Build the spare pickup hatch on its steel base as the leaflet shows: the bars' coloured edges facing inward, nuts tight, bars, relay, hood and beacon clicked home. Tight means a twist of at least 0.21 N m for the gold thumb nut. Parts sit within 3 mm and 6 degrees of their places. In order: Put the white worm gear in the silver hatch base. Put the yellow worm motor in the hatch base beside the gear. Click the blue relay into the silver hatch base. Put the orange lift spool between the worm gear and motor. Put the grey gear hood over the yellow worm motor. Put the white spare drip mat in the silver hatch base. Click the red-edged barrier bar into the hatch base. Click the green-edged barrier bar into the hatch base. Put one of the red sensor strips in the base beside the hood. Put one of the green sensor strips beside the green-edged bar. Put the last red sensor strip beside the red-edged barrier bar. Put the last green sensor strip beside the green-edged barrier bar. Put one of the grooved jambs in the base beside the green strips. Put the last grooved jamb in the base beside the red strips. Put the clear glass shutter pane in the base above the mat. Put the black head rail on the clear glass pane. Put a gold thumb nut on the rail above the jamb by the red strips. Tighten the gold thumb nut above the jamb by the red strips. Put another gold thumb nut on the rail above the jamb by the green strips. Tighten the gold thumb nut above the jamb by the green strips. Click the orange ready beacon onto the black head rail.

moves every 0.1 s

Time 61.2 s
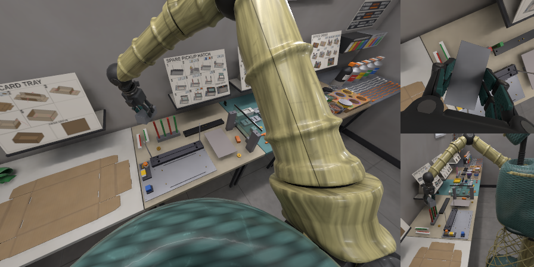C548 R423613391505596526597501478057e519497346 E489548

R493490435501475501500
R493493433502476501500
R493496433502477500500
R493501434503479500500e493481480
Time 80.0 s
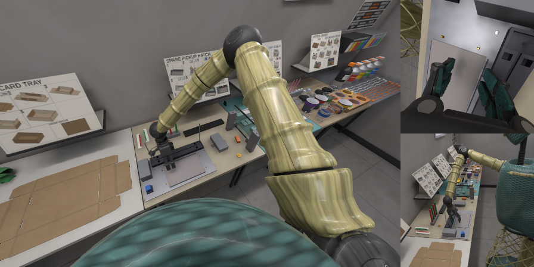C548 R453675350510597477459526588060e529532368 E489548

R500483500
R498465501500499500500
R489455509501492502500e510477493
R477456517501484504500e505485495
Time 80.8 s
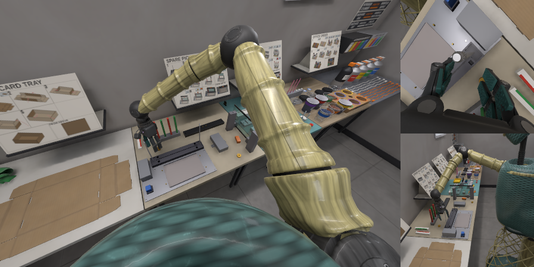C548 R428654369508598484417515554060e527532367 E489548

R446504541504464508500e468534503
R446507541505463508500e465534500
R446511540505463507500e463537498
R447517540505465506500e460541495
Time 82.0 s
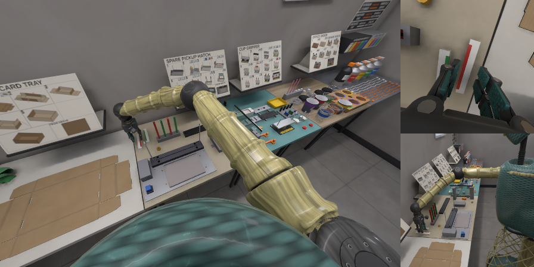C548 R389675400500600500407500462039e493571363 E489548

R501509501
R501517501500499501500
R501520500
R501516501
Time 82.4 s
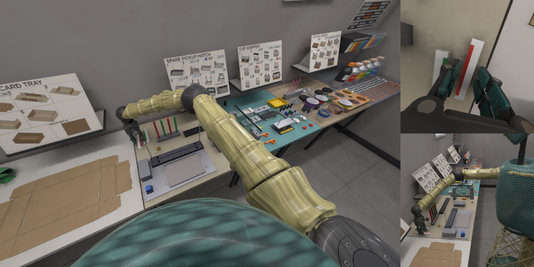C548 R390682400500600499408499461039e493575363 E489548

R500509500
hold
R500500499
R500500499501500500472
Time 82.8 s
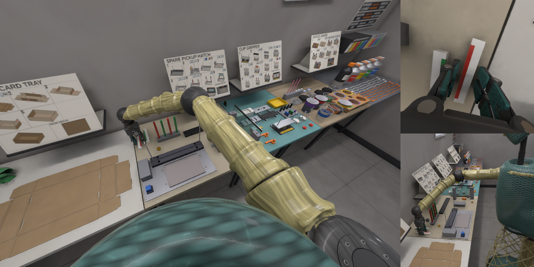C548 R389683400500600500408499461039e493577363 E489548

R500500500
hold
hold
R500498500
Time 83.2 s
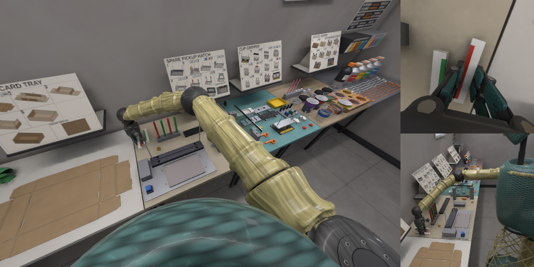C548 R389683400500600500408500461022e493577363 E489548

R500492500
R500485500
R501483500
R501485499
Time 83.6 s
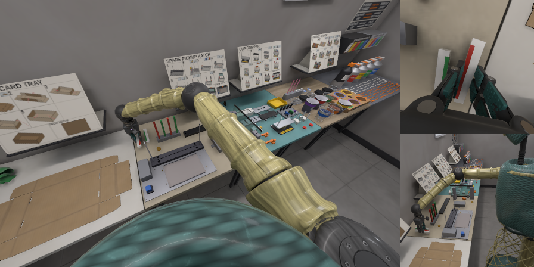C548 R390678400499600501408500461022e494573363 E489548

R500491499
R499496500
hold
hold
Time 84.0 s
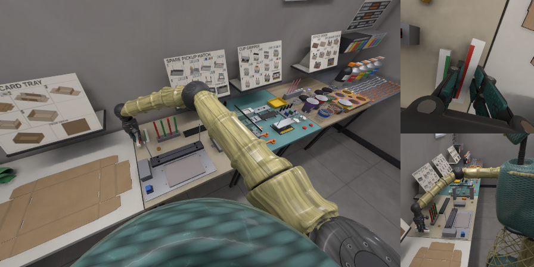C548 R390676400500600500408500461022e494572363 E489548

R499486494
R498473485
R497468468
R496473452e502467498
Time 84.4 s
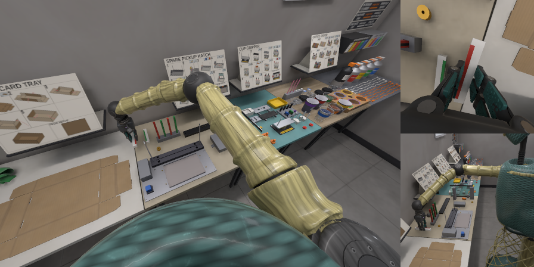C548 R388667393499600501408499461022e496564364 E489548

R496479444e499468496
R497485441499499499500e498474495
R502490440e499476495
R508493440
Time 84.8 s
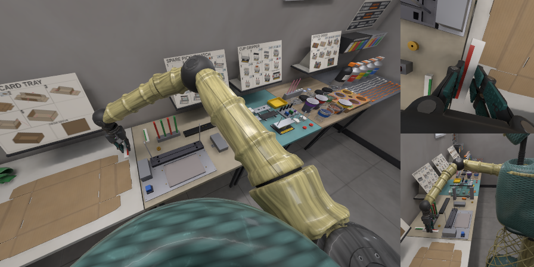C548 R388659364499600501408500461022e496550362 E489548

R517496443
R526498446500499500500
R538500454
R547502464e524478504
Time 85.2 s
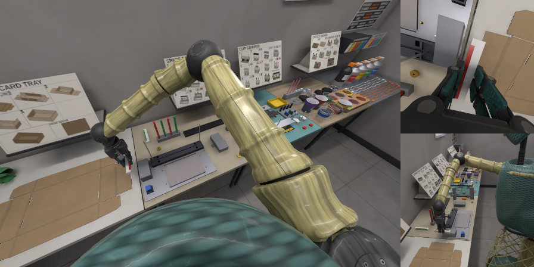C548 R399658345499600502408500460022e501540362 E489548

R554505474499499499500e529479505
R558508481
R559511487
R559514492
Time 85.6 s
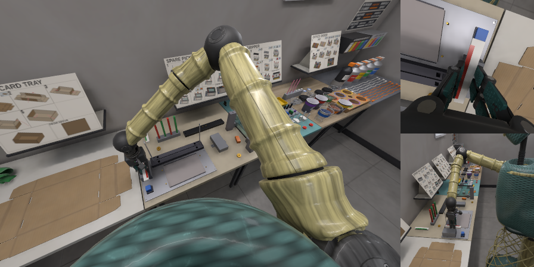C548 R426662335499600502409500459022e514532364 E489548

R556521495
R549527497500499500500
R533529498
R516526499
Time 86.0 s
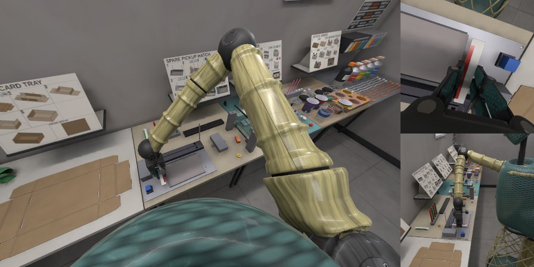C548 R444674334499600502409500458022e525534367 E489548

R506516499
hold
hold
R500499500
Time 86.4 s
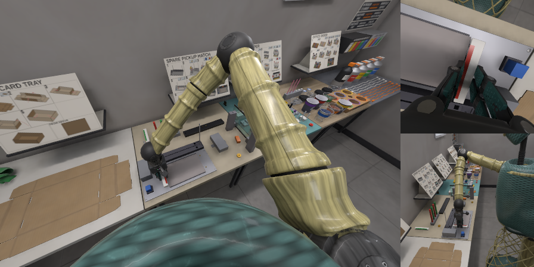C548 R445676334499600502409500458022e525536368 E489548

hold
R500502500499500499500
R501504500498500499500
R501505501
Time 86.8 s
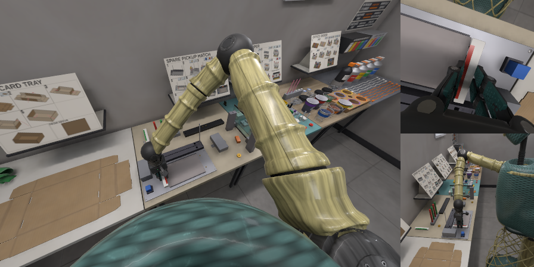C548 R445677334500600500409500458022e525537369 E489548

R500505501
R499505500
R499505499
R500504499
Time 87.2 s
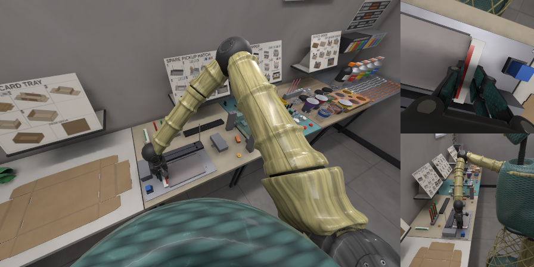C548 R445680334500600500409500458022e524539369 E489548

R500504500
R500505500
R500505499
R500500500
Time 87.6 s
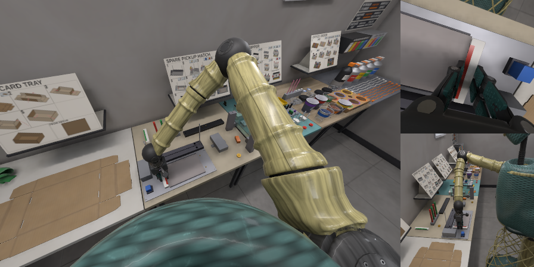C548 R445681334500600501409500458022e524540369 E489548

hold
hold
hold
hold
hold
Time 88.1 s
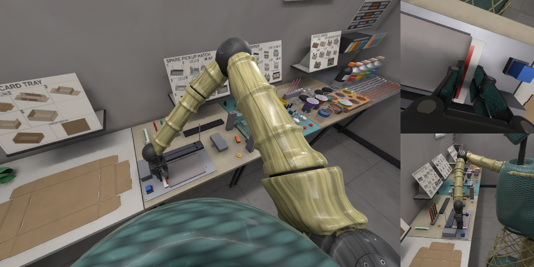C548 R445680334500600500409500458022e524540369 E489548

R500501499
R500504499
R500506499
R500508500
R500509500
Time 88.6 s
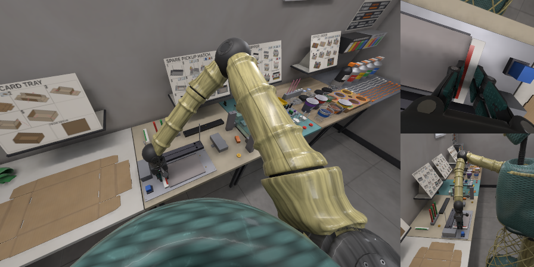C548 R445681334500600501409500458022e524540369 E489548

hold
hold
hold
R500504500
R500500500500500499510
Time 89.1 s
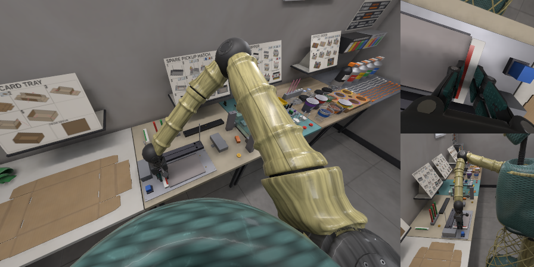C548 R445681334500600501409500458022e524540369 E489548

R500499500500500499508
hold
hold
R500497499
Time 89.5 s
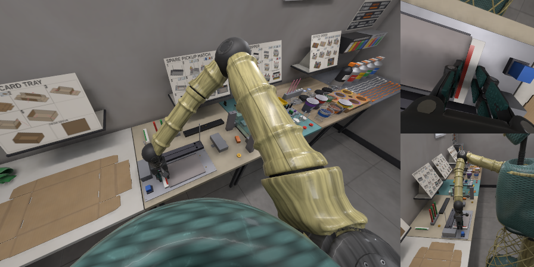C548 R445680334500600500409501458030e524540369 E489548

R499483500
R495467501
R485454504
R473449507
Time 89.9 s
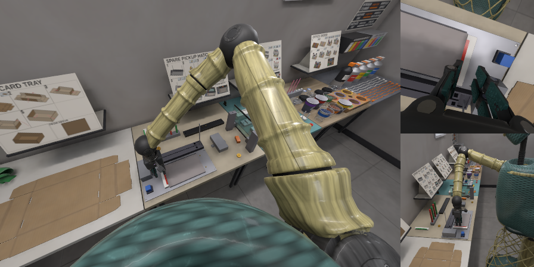C548 R440664335500600501409501458030e526531367 E489548

R459454511
R450463514500500500508
R444472518
R442479522
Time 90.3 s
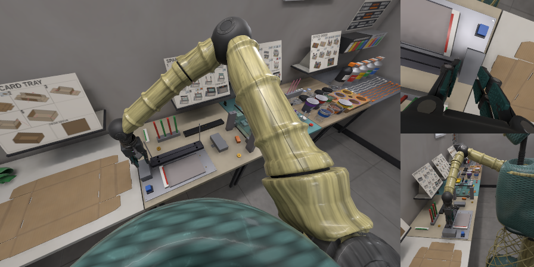C548 R419649342501600500409501458038e519527364 E489548

R443485528
R446489535
R454494543500500501500e473519497
R463498551
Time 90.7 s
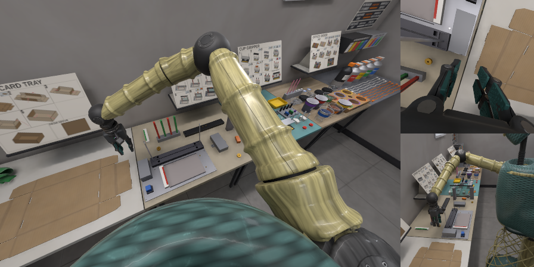C548 R397644359501600500409501458038e506535362 E489548

R475502559
R486506564
R497511564
R505515563e500525506
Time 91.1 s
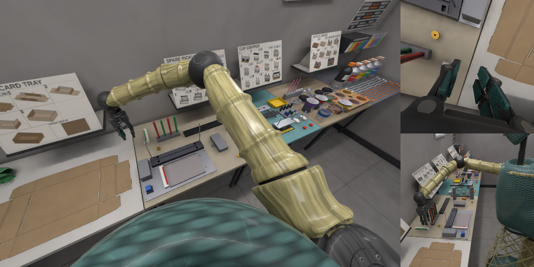C548 R392648386501600499409500458038e502547364 E489548

R510522561e500525505
R512529558
R511540549
R510548539
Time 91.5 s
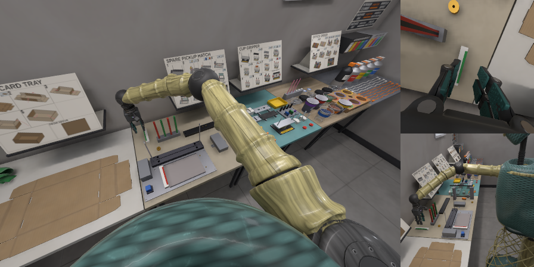C548 R397662409500600499409500458038e501561366 E489548

R507545523
R503535511
R501520503
hold
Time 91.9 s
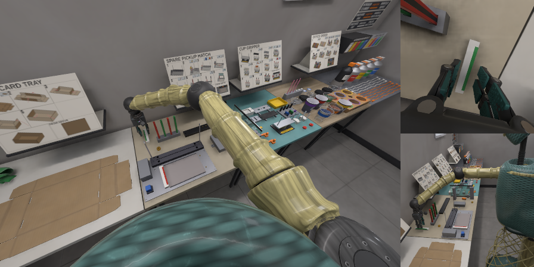C548 R398674413500600500409500458038e499573366 E489548

hold
hold
R501509501
R502518502
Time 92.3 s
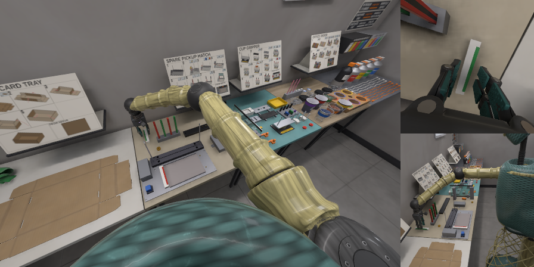C548 R398676414500600500409500458038e499574366 E489548

R501520501
R500516501
R500509500
hold
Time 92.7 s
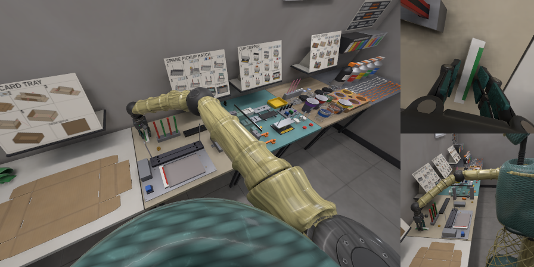C548 R399683414500600500409500458038e498579365 E489548

R501500500
R501500500500499500472
hold
R500500500500500500500
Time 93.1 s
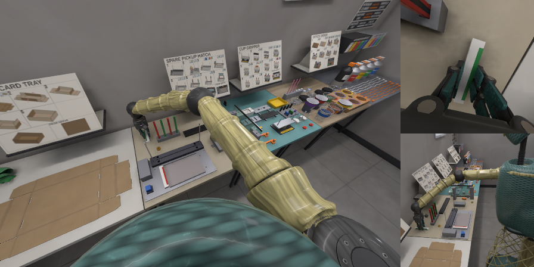C548 R399683414500600500410500457022e498579365 E489548

hold
R500498500
R500492499
R500485499
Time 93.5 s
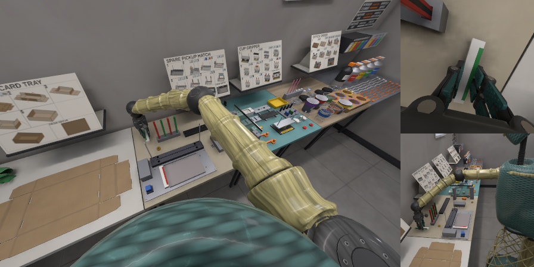C548 R399681414500600500409500458022e499578365 E489548

R500483500
R500484500e502488501
R499490500e501492500
Re500497500
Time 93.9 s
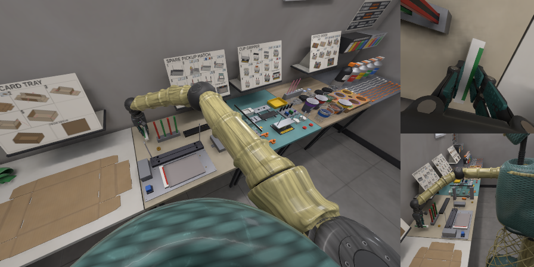C548 R399675414500600500409500458022e499574366 E489548

hold
R500500500
R501497499
R501482498
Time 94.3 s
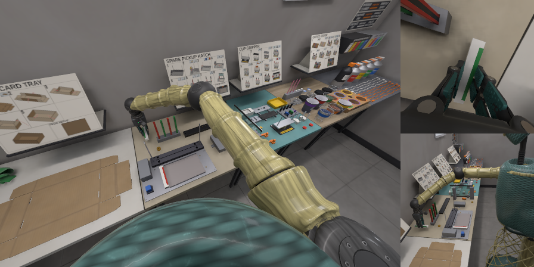C548 R399675414500600500409500458022e499574366 E489548

R502464497
R507448493
R513441487e523453504
R519441479
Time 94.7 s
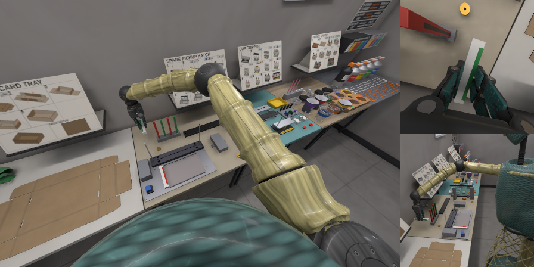C548 R403651409500600501409500458022e507557368 E489548

R524446472
R531454466
R538463461
R543471459e546461498
